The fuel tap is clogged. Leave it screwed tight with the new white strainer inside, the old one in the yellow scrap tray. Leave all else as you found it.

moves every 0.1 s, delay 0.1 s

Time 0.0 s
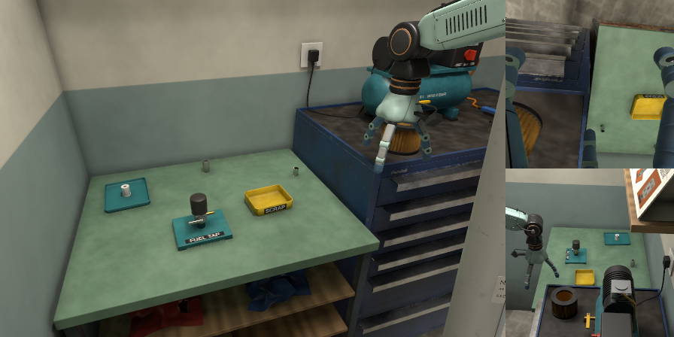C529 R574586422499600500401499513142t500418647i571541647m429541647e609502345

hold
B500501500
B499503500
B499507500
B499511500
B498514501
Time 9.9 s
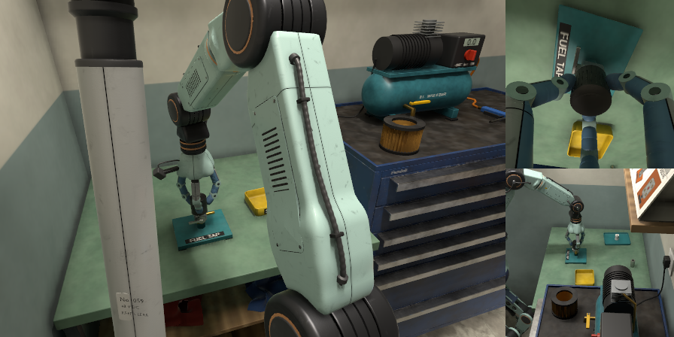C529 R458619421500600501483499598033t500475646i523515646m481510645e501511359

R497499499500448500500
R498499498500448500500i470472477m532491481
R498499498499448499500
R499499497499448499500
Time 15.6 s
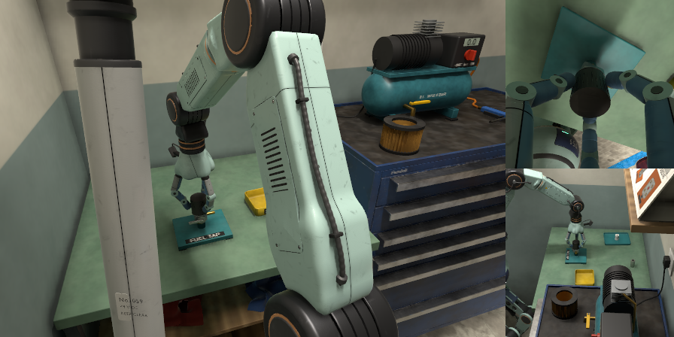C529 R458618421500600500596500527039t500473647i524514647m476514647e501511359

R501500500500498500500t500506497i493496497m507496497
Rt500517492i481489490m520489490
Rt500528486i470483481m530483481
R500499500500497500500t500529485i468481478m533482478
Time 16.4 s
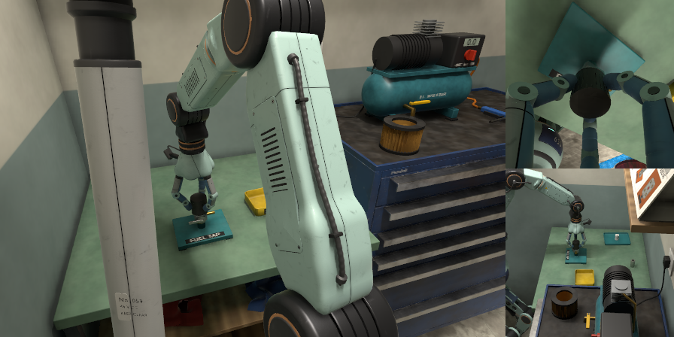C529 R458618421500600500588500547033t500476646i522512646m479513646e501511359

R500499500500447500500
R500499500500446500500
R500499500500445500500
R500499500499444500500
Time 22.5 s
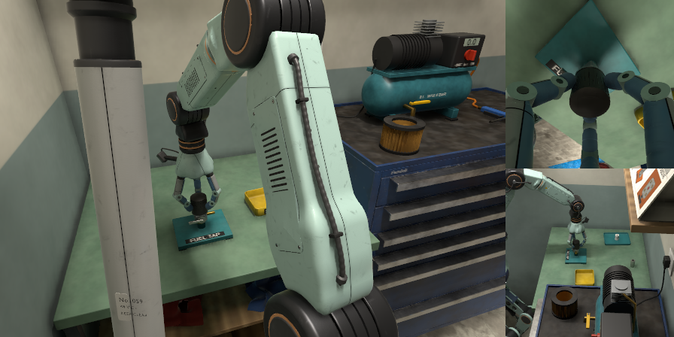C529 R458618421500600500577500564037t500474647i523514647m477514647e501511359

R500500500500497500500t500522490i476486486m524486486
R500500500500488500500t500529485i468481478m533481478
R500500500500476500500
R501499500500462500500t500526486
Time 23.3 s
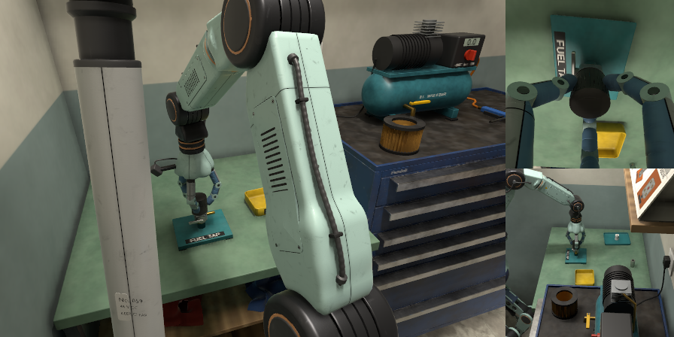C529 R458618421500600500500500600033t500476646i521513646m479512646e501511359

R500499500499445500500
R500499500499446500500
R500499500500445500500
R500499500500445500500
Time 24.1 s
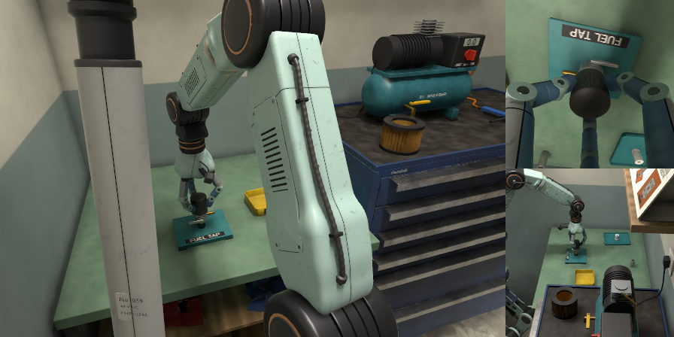C529 R458618421500600500401500489033t500476646i521513646m479512646e501511359

R500499500499445500500
R500499500499446500500i470480479m532483479
R500499500500445500500
R500499500500445500500
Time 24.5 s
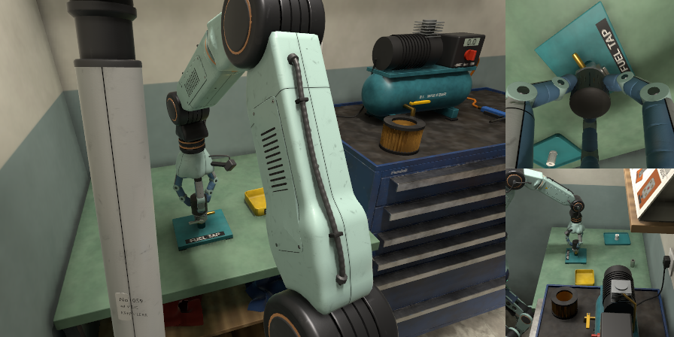C529 R458618421500600500441500419033t500476646i521513646m479513646e501511359

R500499500500446500500
R500499500500445500500
R500499500500449500500
R500499500499468500500
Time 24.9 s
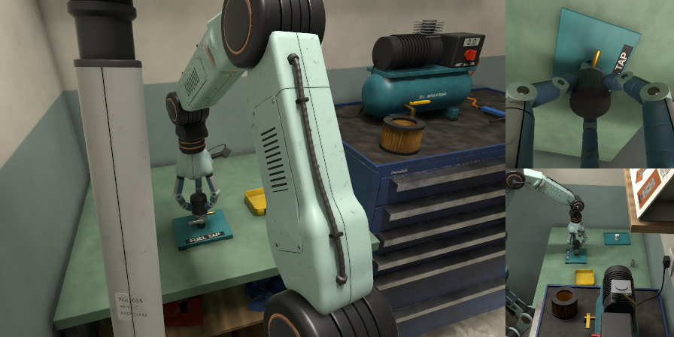C529 R458618421500600500520500402033t500476646i521513646m479513646e501511359

hold
R500499500500499500500
hold
hold
hold
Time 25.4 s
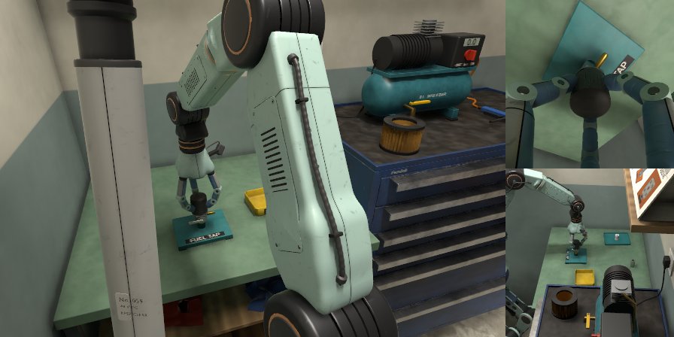C529 R458618421500600500537500407033t500476646i521512646m479513646e501511359

R501498499
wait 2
Rt500514495i483489492m517490492
R501498500500501500500t500499500i499500500m501500500
R500498500500506500500t500498500i502501500m498501500
R500499500500513500500t500496500i503502500m497502500
R500499500500525499500t500497499i503502499m497502499
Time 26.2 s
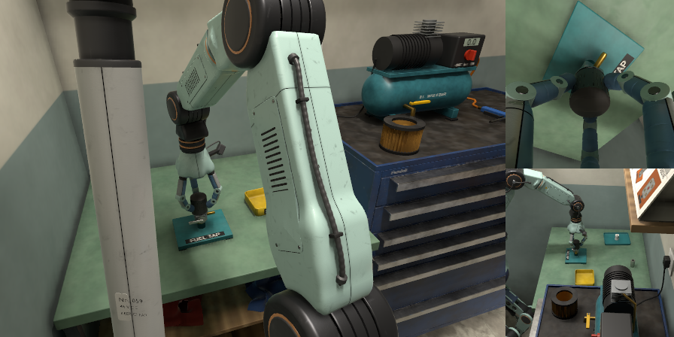C529 R458618421500600500534500406037t500473646i523513647m477514646e501511359

R500500500500537499500
R500500500500544500500
R500500500501548500500t500498501i502501501m498500501
R500500500501550500500t500498501
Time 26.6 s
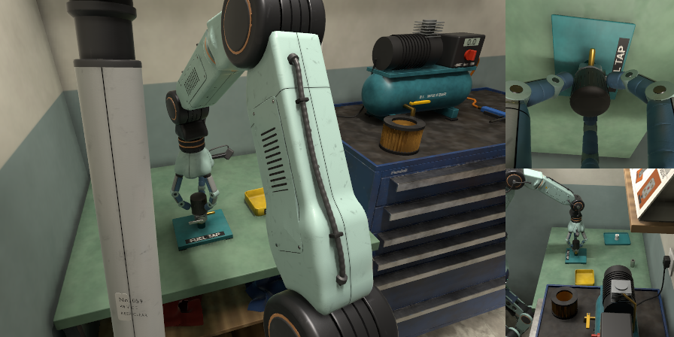C529 R458617421500600500483500401043t500471646i526515646m475516646e501511359

R500500499500551500500
R500500500500551500500t500499500m499500500
R500501500500550500500
R500501500500550500500
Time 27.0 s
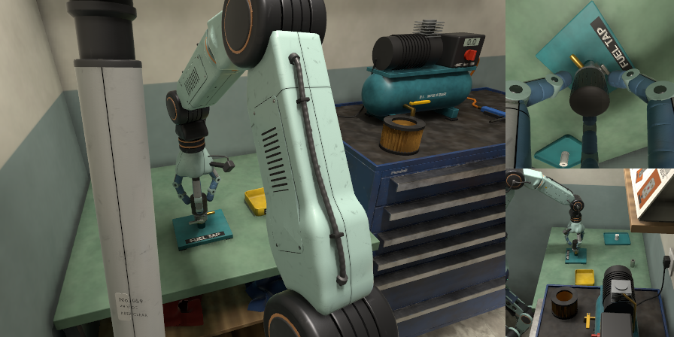C529 R458617421500600500418500442047t500469646i527516647m473516647e501511359

R500500500500551500500
R500500500500551500500
R500500500500550500500
R500500500500551500500
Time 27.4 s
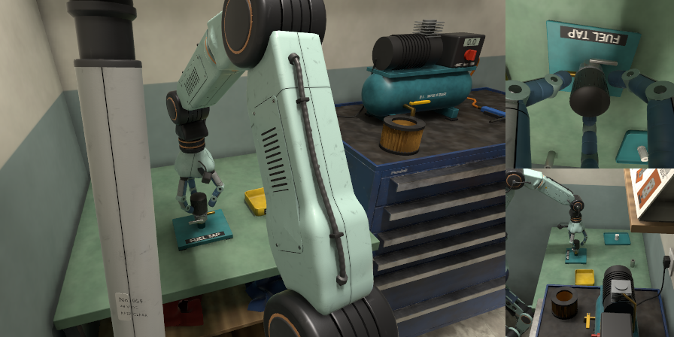C529 R458618421500600500401500515047t500468646i527516647m472516646e501511359

R500500500500551500500
R500500500500551500500
R500500500500551500500
R500500500500551499500
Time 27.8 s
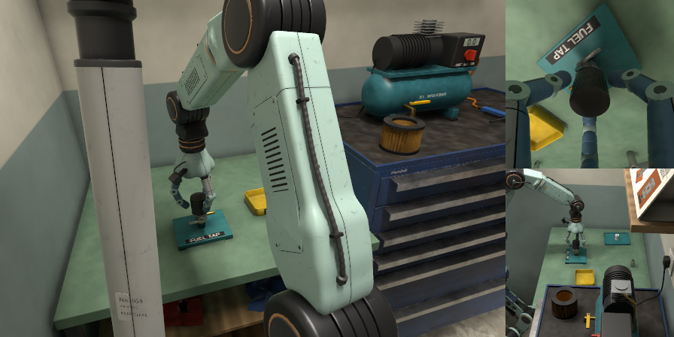C529 R458618421500600500441500580047t500468646i527516647m472516646e501511359

R500500500500550499500
R500500500501550500500
R500500500501551500500
R500500500500551500500
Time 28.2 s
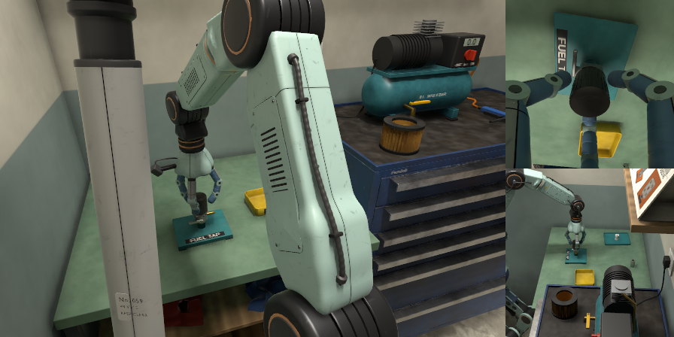C529 R458618421500600500514500599047t500468646i527516647m472516646e501511359

R500500500500551500500
R500500500501551500500
R500500500501547500500
R500500500500529500500
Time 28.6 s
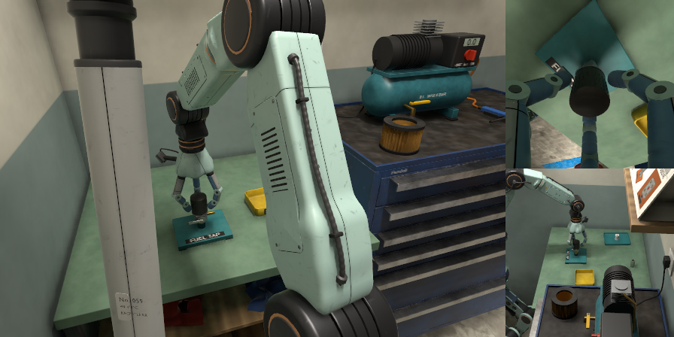C529 R458618421500600500580500560047t500468646i527516647m472516646e501511359

hold
R500500500500501500500
hold
Rt500504500i496497500m504498500
hold
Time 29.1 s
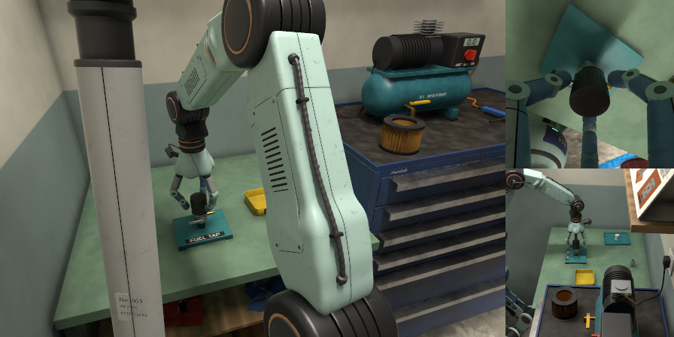C529 R458618421500600500593500538047t500468646i527516647m472516646e501511359

R500500500500499500500t500504500i495497500m504498500
Rt500504500i495498500m504498500
R500500500500499500500t500504500i498499500m504498500
R500500500500499500500t500499500i500500499m504498500
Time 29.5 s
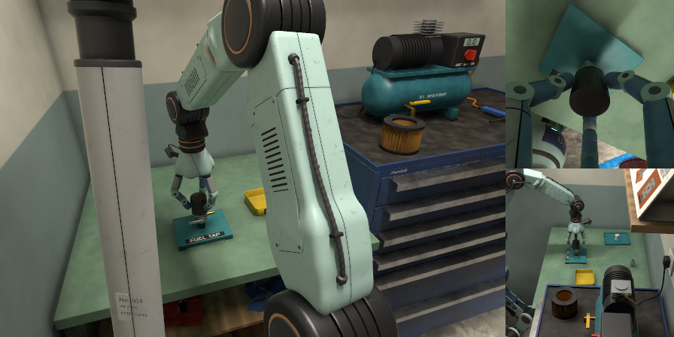C529 R458618421500600500592500539038t500473646i523513647m476513646e501511359

R500500500500499500500t500509497i486492494m512493495
R500500500500499500500t500518492i476486487m522488488
R500500500500497500500t500520491i474485486m524487486
R500500500500488500500
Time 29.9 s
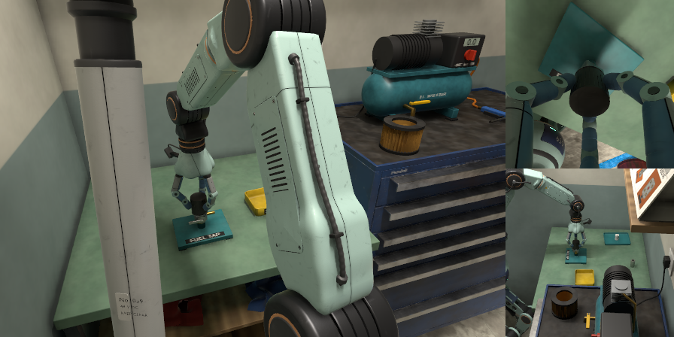C529 R458618421500600500592500540034t500475646i522512646m478512646e501511359

R500500500500477500500
R500499499500463500500
R500499499500452500500i476485486
R500500500499449500500t500519491i474484485m525487486
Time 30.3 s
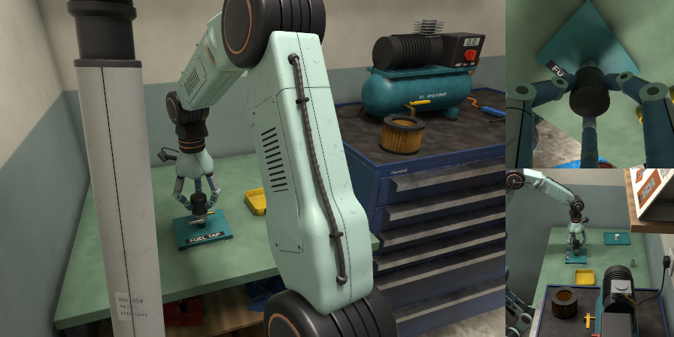C529 R458618421500600500578500562033t500475646i521513646m478512646e501511359

R500499500499448500500t500522489i472483482m528485483
R500499500500448500500t500524488i469481479m531483480
R500499499500448500500t500526487i468480478m532482479
R501499500499448500500
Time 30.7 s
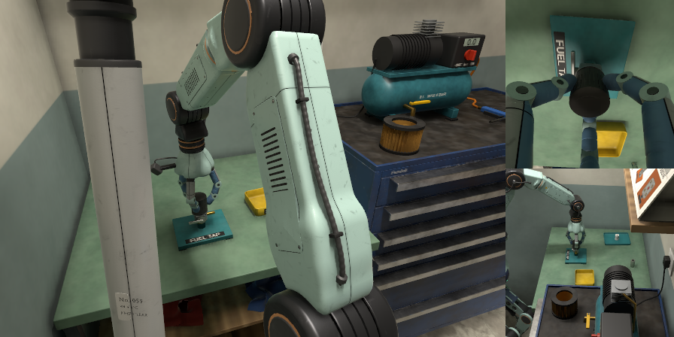C529 R458618421500600500512500599033t500475646i521512646m479512646e501511359

R501499500499447500500t500525487m532482478
R500499500500447500500
R500499500500447500500
R500499500499448500500
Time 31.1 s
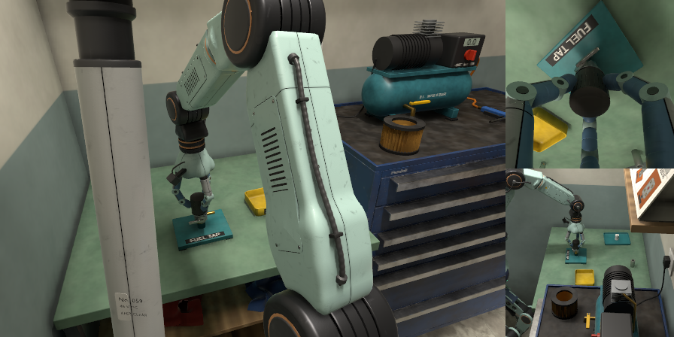C529 R458618421500600500429500571033t500476646i521512646m479512646e501511359

R500499500499448500500
R501499500500448500500
R501499499500447500500
R500499500500448500500
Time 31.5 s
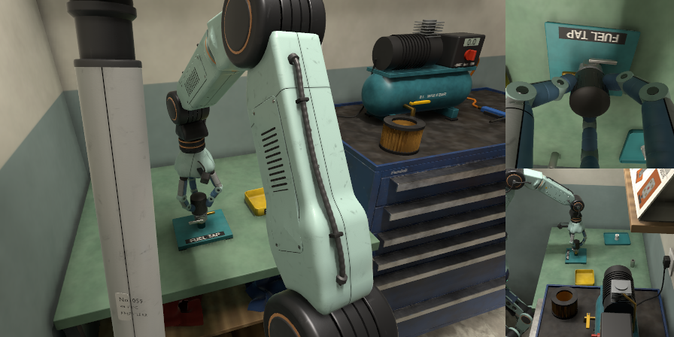C529 R458618421500600500400500499033t500476646i521512646m479512646e501511359

R500499500500449500500
R500499500500448500500
R500499500500448500500
R501498500500447500500
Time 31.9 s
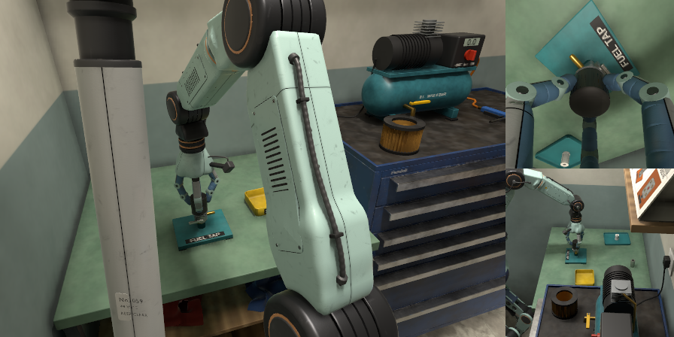C529 R458618421500600500431500428033t500475646i521512646m479512646e501511359

R501498500500447500500
R500497500500448500500
R500496500500452500500
R500498499500470500500
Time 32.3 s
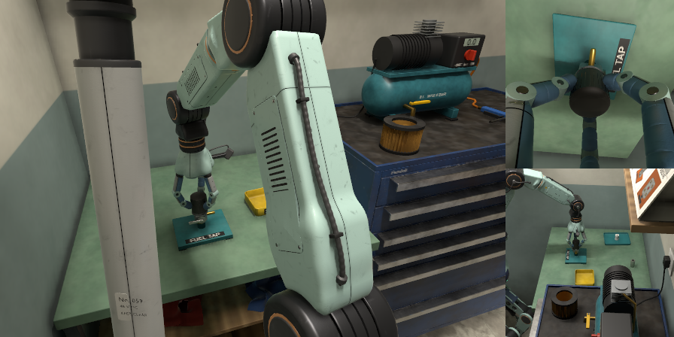C529 R458617421500600500504500400033t500475646i521512646m479512646e501511358

R500500500500490500500
Rt500523489i470482481m529485482
Rt500518492i477485487m523488487
hold
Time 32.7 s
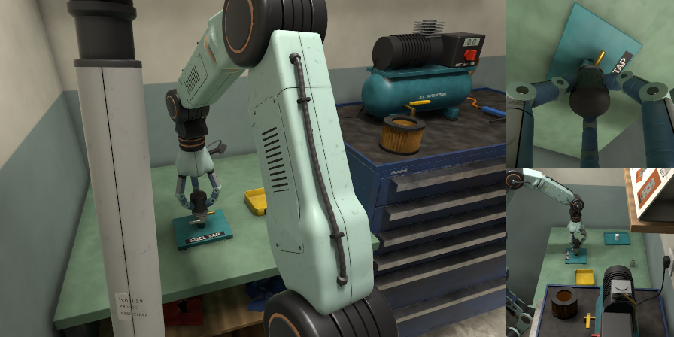C529 R458617421500600500530500405033t500475646i521512646m479512646e501511358

hold
R500501499i476485486
hold
hold
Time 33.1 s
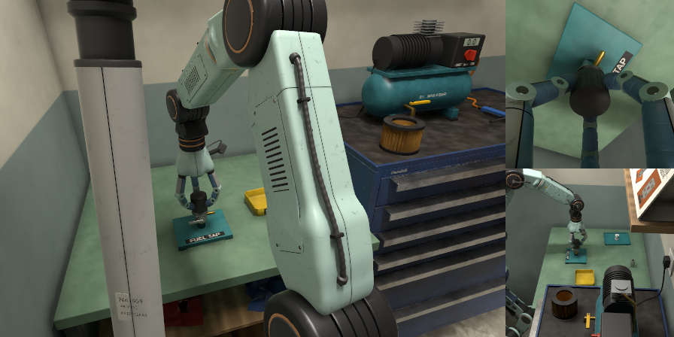C529 R458617421500600500530500405033t500475646i522512646m479513646e501511358

hold
R500490500
R499478500
R495468499500499500500
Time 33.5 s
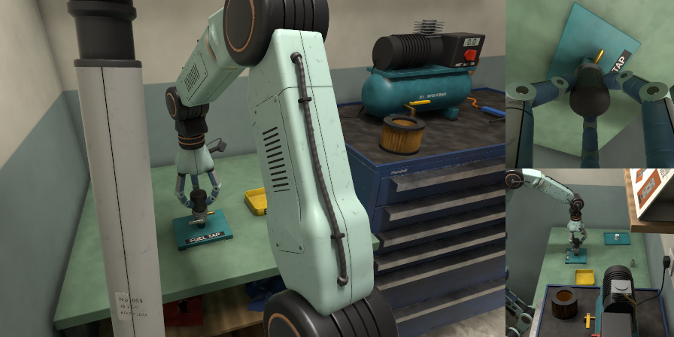C529 R458614420500600500530500405033t500475646i522512646m479513646e501510358

R488463498500497500500
R473472495500495500500
R459485492499494499500t500521490i472484483m526485484
R452496491499493499500t500523489i469483481m528483482
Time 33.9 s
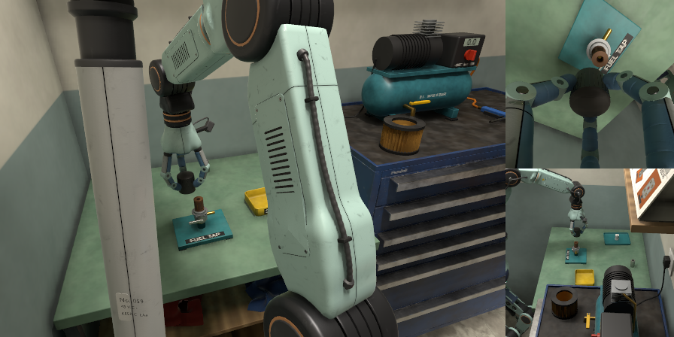C529 R449601418500600501535501406033t500475646i522512646m479513646e501508354

R452502490500493500500t500520490i472484484m526485484
R454510490500493501500t500523489i470482481m529484482
R458519491500493501500t500525487i467481478m531482479
R470532494500493501500
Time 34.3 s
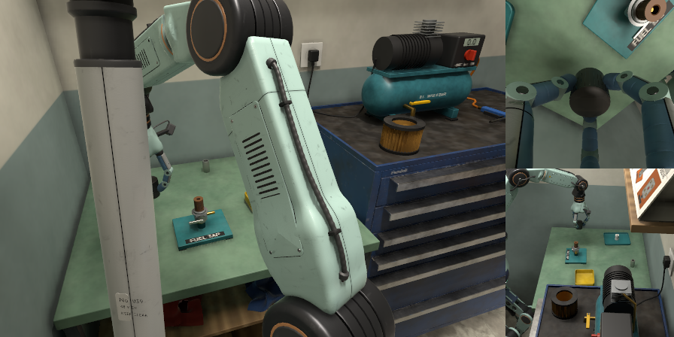C529 R429603414501600500545500411033t500475646i522512646m479512646e491513357

R482542496500493501500
R492547498500493500500m531482478
R498547500500494500500
R501539500500497501500
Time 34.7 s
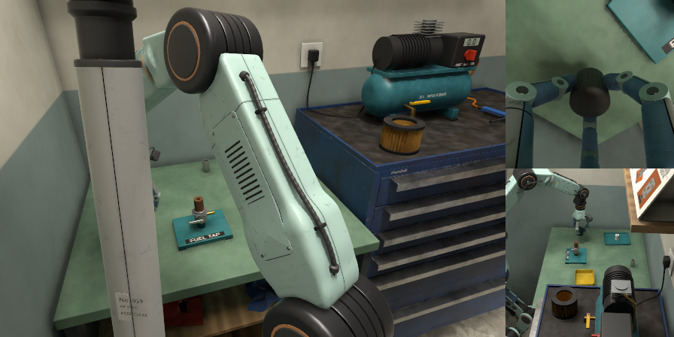C529 R421622412501600500554499416033t500476646i521512646m479512646e482519362

R501529500
R500519499
R500513500t500523489i470482481m529484482
R501506500t500518492i476485487m523487487
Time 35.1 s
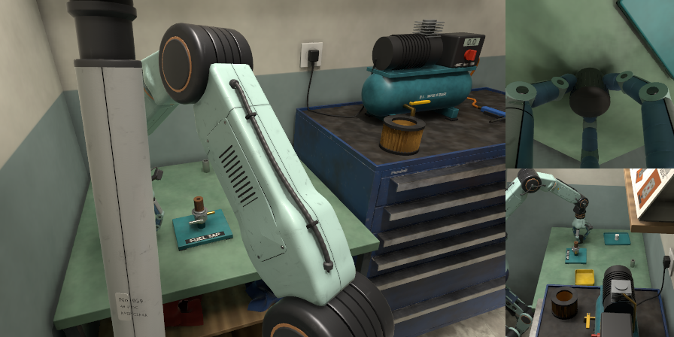C529 R421633412500600500556500417033t500476646i521512646m479512646e478524366

R501502500
Rt500519491i474485485m524486486
Rt500518492i476486486m522487487
Rt500514494i481489491m517490491
Rt500505499i493496498m506496498
Rt500499500i501500500m499500500
R500501500500501500500t500497500i503501500m498502500
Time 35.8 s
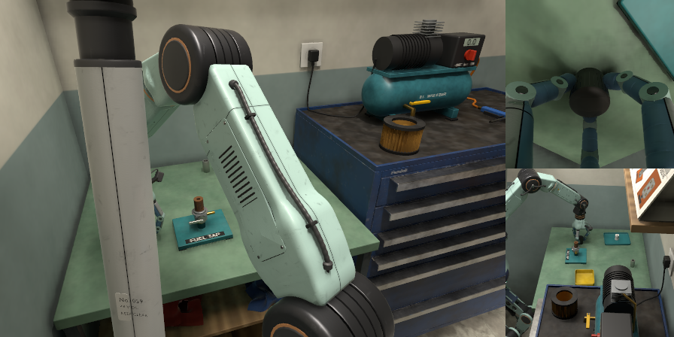C529 R421634412500600500556500417035t500474646i522512647m478513646e478524366

R500499500t500495500i504502500m496502500
R500488500t500493500i506504500m494503500
R500474500500501500500t500496500
R501460501500503500500i503502500
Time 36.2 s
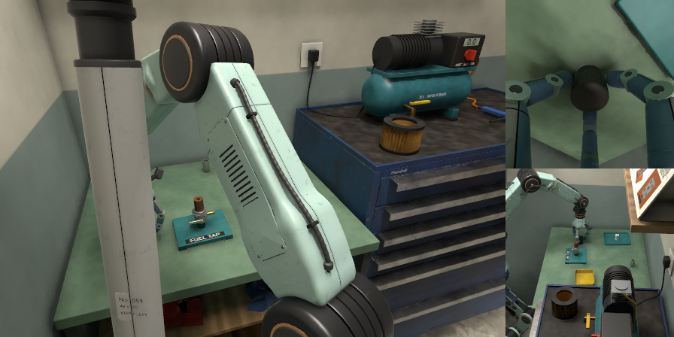C529 R421632412500600500555500416044t500469646i526514647m474515646e479523366

R505452502500505500500
R516452503500507500500
R528459505500508500500
R540472508499509500500
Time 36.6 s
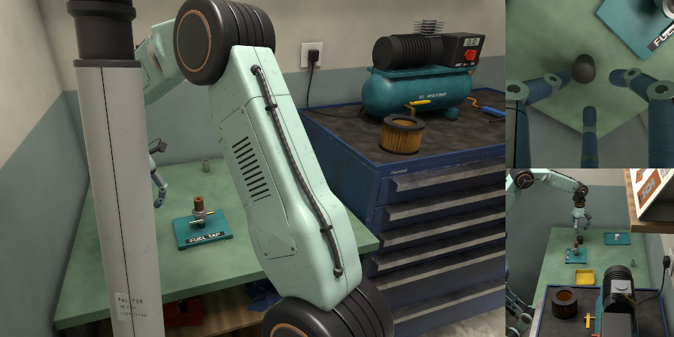C529 R427611413500600501547501412050t500467646i529516647m471516646e486516360

R548485511499509499500
R551495511500509499500
R550502510500509499500
R541509508500506499500
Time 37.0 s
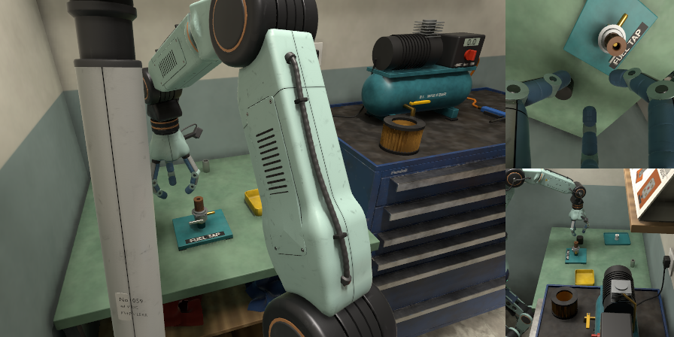C529 R448605418500600500535501406050t500467646i529516647m471516646e498510356

R528512506500503499500
R513509503
R504503501500501500500
hold
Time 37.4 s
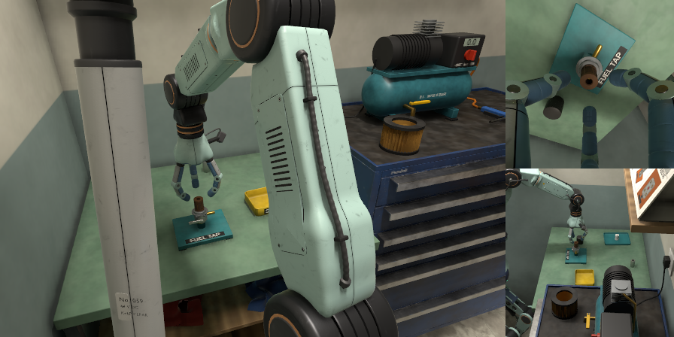C529 R458609420500600500530500405050t500467646i529516647m471516646e502509355

hold
R499510500t500504501i495498500m504498501
R499519500
R500519501t500505500i495498500m504498500
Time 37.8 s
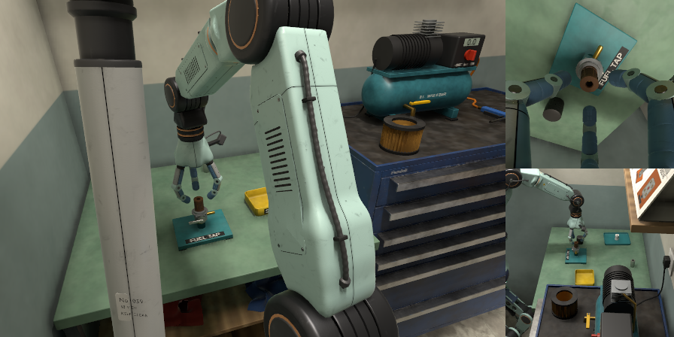C529 R458611420500600500530500405049t500468646i528516647m472516646e502509356

R500515501i496498499m504498499
R500509500t500508497i490494496m510494496
Rt500501500i500499500m501499500
Ri502501501
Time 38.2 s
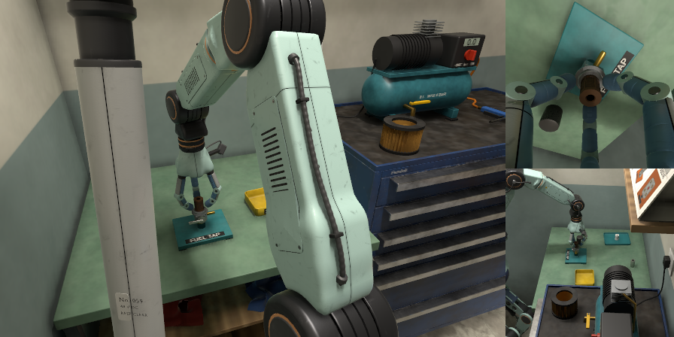C529 R458617421500600500530500405035t500474646i521513646m478513646e501511359

hold
Rt500504501i497498501m503498501
Rt500505500i496498500m504498500
Rt500505500i495497500m505498500
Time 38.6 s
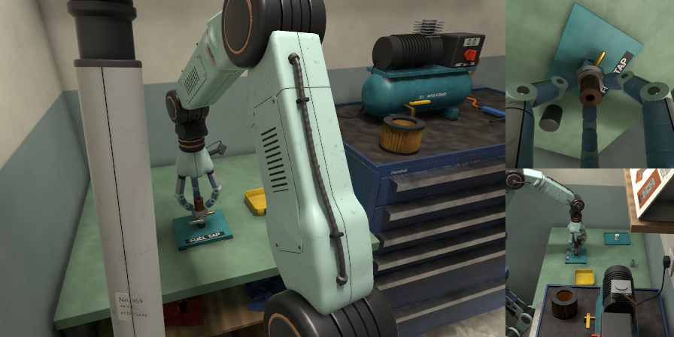C529 R458617421500600500530500405033t500476647i521512647m479512647e501511359

Rt500506500i495497500m505497500
Rt500505500i495498500m504498500
Rt500505500i495497500m505497500
Rt500505500i495497500m505497500
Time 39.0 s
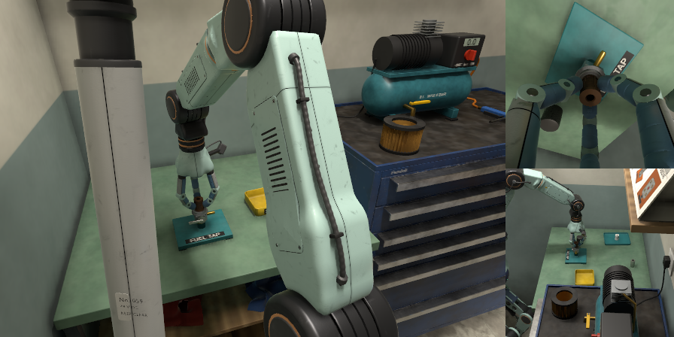C529 R458617421500600500530500405020t500483647i516509647m484509647e501511359

Rt500501499i498499499m501499499
Rt500506497i493496496m507496496
Rt500510494i487492492m513492492
R500499500t500513493i483490490m517490490
